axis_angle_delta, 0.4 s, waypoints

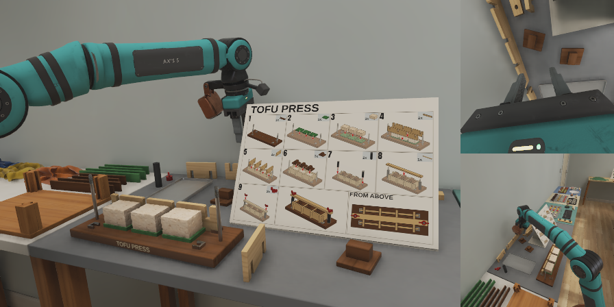R 889 -183 1024, 19 5 -98, -95 -25 -20, 49. Base. Camera 126 -773 1185, 75 63 -22, 63 -77 -7

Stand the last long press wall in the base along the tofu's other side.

position: 9.2 -0.4 -4.3; rotation: 0.18 -0.94 0.29 3.4
base: 0.0 0.0 0.0
